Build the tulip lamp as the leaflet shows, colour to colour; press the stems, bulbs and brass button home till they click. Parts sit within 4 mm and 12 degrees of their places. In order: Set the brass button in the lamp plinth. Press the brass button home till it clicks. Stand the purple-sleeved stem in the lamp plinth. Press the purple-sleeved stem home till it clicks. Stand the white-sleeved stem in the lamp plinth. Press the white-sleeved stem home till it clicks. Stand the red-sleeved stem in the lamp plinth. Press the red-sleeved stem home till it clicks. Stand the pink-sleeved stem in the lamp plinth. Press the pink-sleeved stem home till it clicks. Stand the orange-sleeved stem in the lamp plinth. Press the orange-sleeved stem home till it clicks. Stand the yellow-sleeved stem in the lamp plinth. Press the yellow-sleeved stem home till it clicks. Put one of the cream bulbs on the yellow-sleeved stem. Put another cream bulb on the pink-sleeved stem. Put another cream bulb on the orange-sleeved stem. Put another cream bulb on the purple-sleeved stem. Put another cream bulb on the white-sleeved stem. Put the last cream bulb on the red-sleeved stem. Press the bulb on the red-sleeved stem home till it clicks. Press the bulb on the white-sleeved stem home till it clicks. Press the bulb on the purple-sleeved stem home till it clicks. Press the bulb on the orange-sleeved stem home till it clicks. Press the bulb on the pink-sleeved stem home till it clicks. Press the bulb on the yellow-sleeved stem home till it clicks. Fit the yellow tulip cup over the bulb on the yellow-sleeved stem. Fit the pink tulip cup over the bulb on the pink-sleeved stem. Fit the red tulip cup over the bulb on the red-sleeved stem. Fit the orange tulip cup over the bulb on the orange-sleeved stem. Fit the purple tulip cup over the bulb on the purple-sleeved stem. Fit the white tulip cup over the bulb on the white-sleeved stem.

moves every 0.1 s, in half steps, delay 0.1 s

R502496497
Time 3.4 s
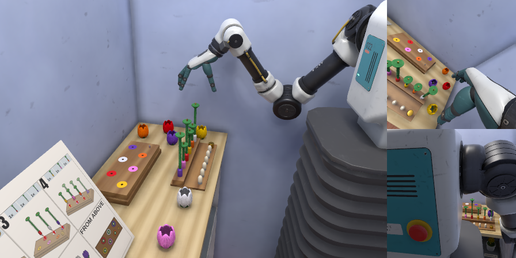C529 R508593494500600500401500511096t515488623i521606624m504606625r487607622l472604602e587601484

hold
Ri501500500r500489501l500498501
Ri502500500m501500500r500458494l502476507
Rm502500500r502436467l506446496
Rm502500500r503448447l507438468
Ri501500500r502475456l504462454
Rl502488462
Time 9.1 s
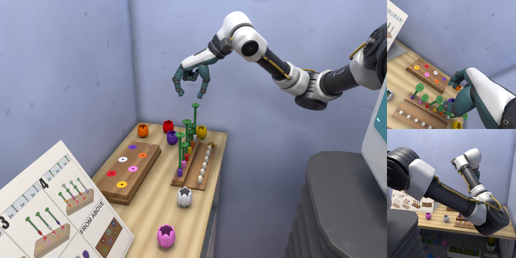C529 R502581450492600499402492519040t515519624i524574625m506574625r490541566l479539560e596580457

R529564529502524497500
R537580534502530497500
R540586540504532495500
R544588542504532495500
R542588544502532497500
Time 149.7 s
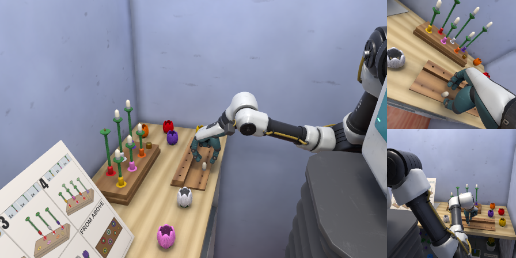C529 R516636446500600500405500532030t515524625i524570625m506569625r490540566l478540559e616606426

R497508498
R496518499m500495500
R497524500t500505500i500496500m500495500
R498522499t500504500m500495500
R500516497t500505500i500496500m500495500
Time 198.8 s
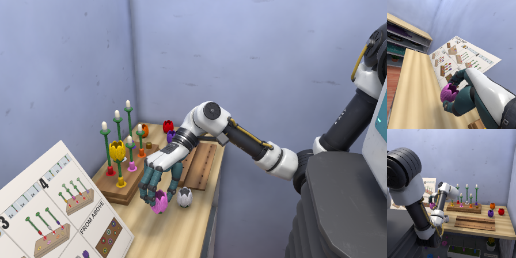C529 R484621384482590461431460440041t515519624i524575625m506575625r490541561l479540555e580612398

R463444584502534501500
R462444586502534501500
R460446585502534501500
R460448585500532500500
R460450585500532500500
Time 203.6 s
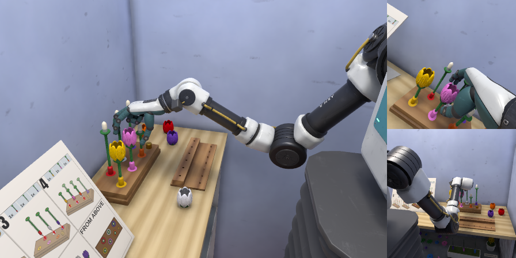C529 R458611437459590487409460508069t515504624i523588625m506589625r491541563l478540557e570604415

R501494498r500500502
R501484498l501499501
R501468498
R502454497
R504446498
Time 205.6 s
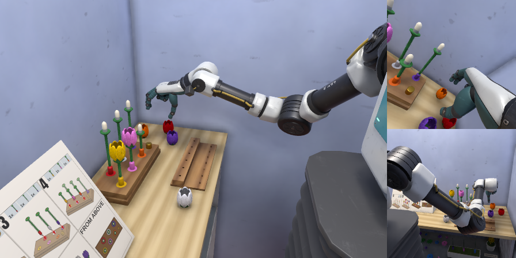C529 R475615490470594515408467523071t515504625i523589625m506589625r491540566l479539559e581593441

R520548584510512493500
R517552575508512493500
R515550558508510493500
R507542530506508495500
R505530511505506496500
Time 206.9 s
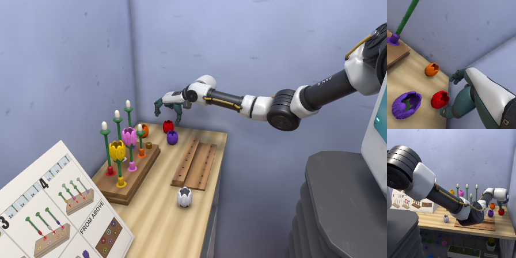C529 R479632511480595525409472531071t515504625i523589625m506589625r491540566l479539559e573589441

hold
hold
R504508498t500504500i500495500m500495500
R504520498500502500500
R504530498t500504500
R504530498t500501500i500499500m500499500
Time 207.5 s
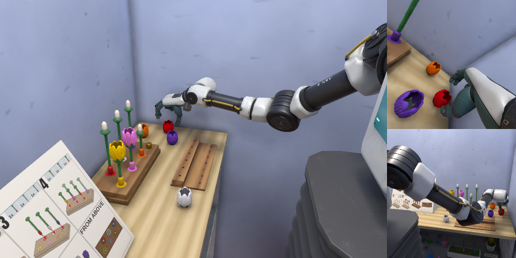C529 R479635511480595525409472531064t515507625i523585625m506585625r491540566l479539559e572589441

R502526497500500500500t500503500i500498500m500498500r499500499l500500499
R502520497t500501500i500499500m500499500r499500500l500499500
R502510497t500503500i500498500m500498500r500500499l500500499
R502504497t499501500i500501500m501500500r500500501l500500501
hold
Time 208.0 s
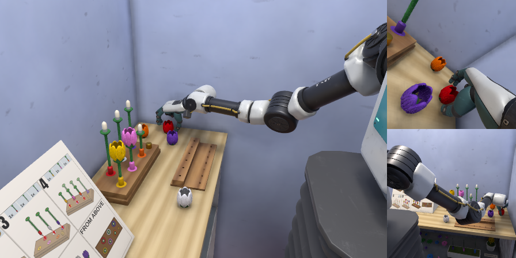C529 R479641511480595525409472531059t515509625i523583625m506583625r490540565l479539559e570589439

Rm500501500
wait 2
Rt500511500i500488500m500488500
hold
Rt500511500i500489500m500489500
Rt501503500i500499500m500499500r500500499l500500499
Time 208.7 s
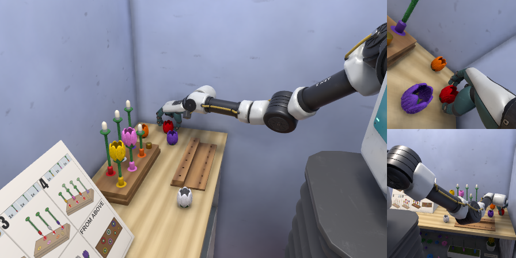C529 R479641511480595525409472531044t515517625i523575625m506575625r490540566l479539560e570589439

Rr500500498l500500498
Rt500504499i500499499m500498499r500500497l500500497
R501492498r500500497
R502484497l501501498
R502476497r500501498
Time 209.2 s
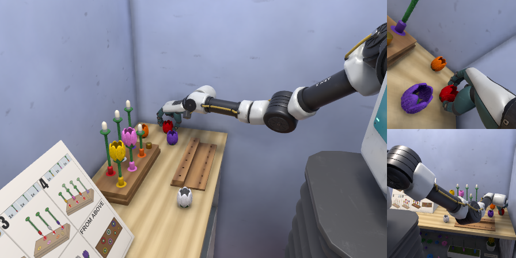C529 R479641511480595525409472531040t515519624i524573625m506574625r490540563l478539557e570589439

R502470497
R500460493500498500500
R498448486500494500500
R494434468500492500500
R487422443501490498500
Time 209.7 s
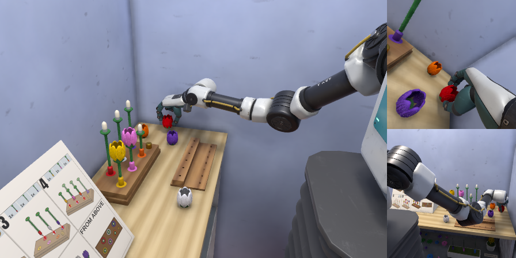C529 R479633510479595525409472530039t515519624i524573625m506573625r490541562l479540556e573590441

R481418421500488500500
R476422411500488500500
R474424407500490500500
R474426404500490500500
R473430405497490500500
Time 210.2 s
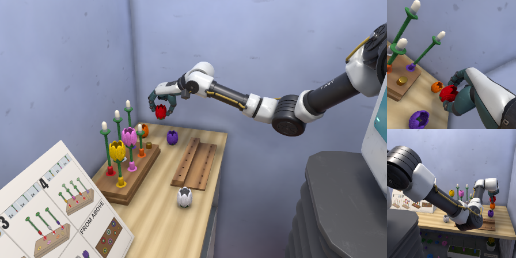C529 R474614492478595524406472521039t515520624i524573625m506573625r490541562l479540556e576593439

R471430404497490500500
R468432405500490500500
R464434404500490500500
R459436403500490500500
R457440404500490500500
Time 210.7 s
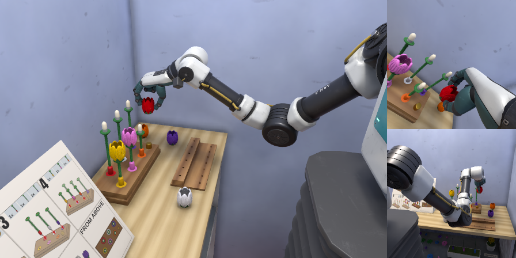C529 R466598468475595521405472513039t515520624i524573625m506573625r490541562l479540556e566595428

R451442404500490500500
R448446405498490499500
R443450406498490499500
R440458406500488500500
R443472416500488503500
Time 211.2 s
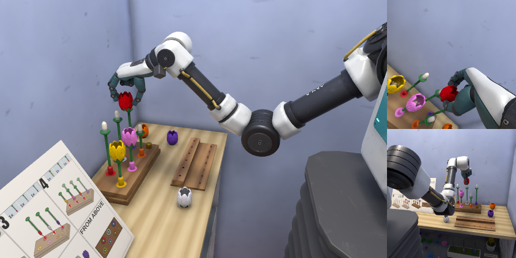C529 R453584444474595518404473505038t515520624i524573625m506573625r490541562l479540556e547591409

R451490432500490503500
R466506455500492500500
R485518477500494500500
R497518490500496500500
hold
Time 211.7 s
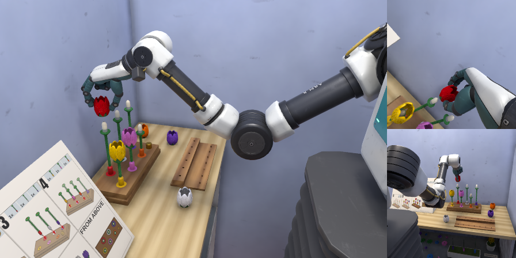C529 R442583429472595516404473497038t515520624i524573625m506573625r490541562l479540556e540586398

hold
hold
R500506497
R500516497
R501520498
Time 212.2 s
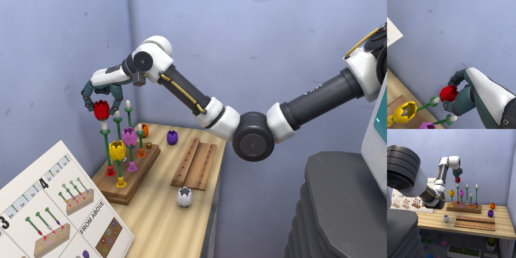C529 R442586429472595516404473496038t515520624i524573625m506573625r490541562l479540556e541587398

R502518497
R502518497t499502500
R502516497
R501508498
Rt500503500i500499501
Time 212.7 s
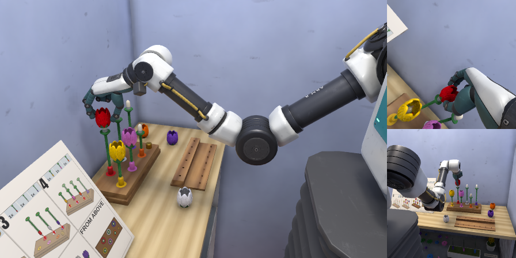C529 R442591429473595516404473496038t514520624i524573625m506573625r490541562l479540556e543589398

Rm500498500
Ri500499500
hold
R502502497
R502510497t501503499
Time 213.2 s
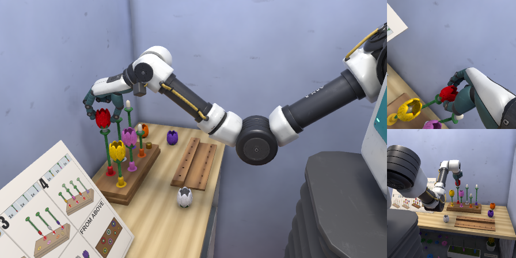C529 R442591429472595516404473496037t514520625i524572625m506572625r490541562l479540556e543589398

R502516497
R501516498t501504499i500498500
R501510498m500498500
Rt500503500
Ri500499500
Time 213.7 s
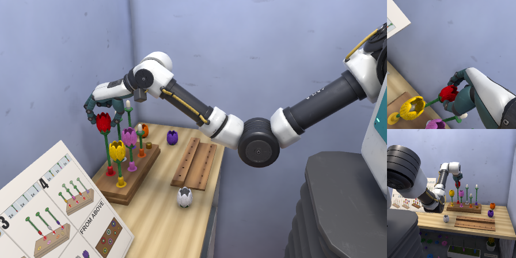C529 R442595429472595516404473496036t515521624i524571625m506572625r490541562l479540556e544590397

hold
hold
Rt500502500m500499500
R501498498t500499500i500501500m500501500
Rt500498500i500502500m500503500
Rt500495500i500505500m500505500
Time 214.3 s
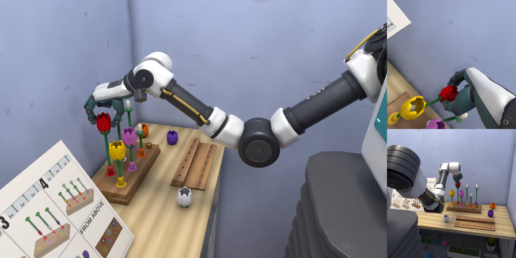C529 R442595429472595516404473496037t515520624i524572625m506572625r490541562l479540556e544590397

Rt500489500i500511500m500511500r500500501l500500501
Rt500484500i500516500m500515500r500500502l500500502
Rt500488500l500499502
Rm500507500r500500502l500499502
Rr500500502
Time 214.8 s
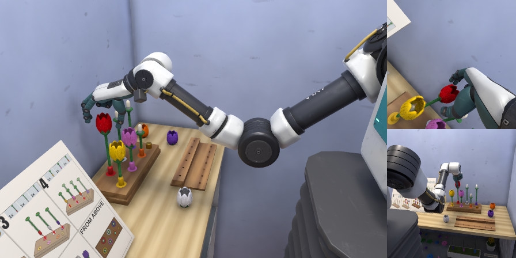C529 R442595429472595516404473496069t515505624i524588625m506588625r490541564l479540558e544590397

Rl500500501
R501488496r500499501
R502476497r500499501
R502460497
R501448498
R504446501499502502500
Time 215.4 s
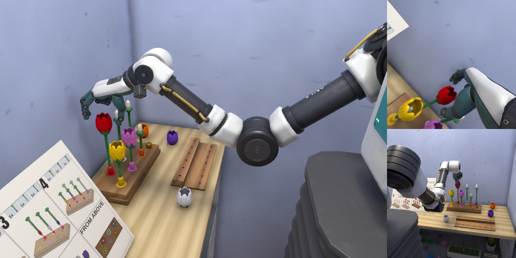C529 R442592429472595516404473496071t515504624i524589625m506589625r490540566l478539559e543589398

R511454508499506502500
R527468525498510503500
R544478548496514505500
R560490567496516505500
R569498575496518505500
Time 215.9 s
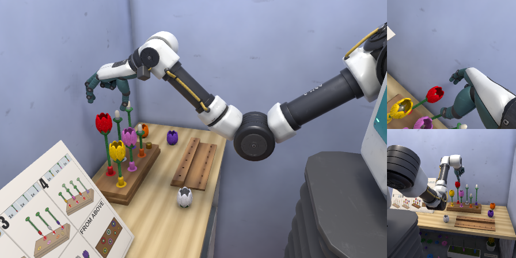C529 R446582434471594516405470503071t515504624i524589625m506589625r490540566l478539559e543588402

R571500579496518505500
R572502581496518505500
R569502575496516505500
R565502570496516505500
R555500557498514503500
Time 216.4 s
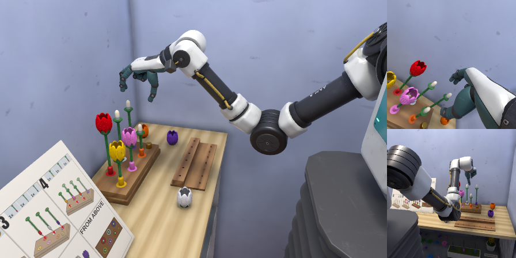C529 R464583455469594518408466519071t515504624i524589625m506589625r490540566l478539559e558595420

R537500537499510502500
R520498520
R508498506
R503496500500500500500
hold
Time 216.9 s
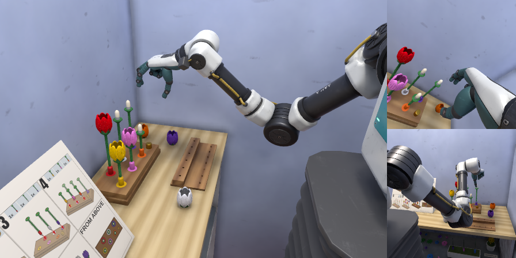C529 R472584465469593519410465526071t515504624i524589625m506589625r490540566l478539559e569595431

hold
B500500501
B499495511
B497487528
B495479545
B493473556
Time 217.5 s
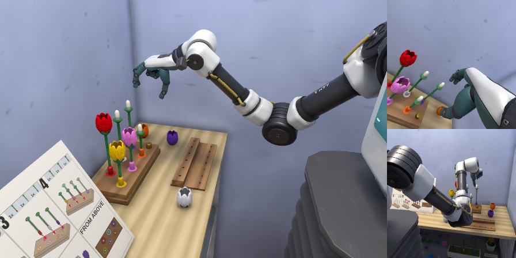C529 R468583461469593517409465522071t515504624i524589625m506589625r490540566l478539559e567595432

B493472557
B494475552
B496483538
B498492519
hold
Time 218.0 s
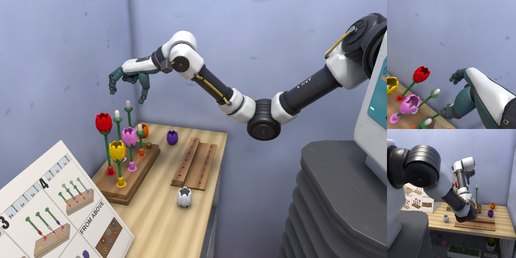C529 R454584450466593511406465505071t515504624i524589625m506589625r490540566l478539559e556595437

hold
hold
hold
hold
hold
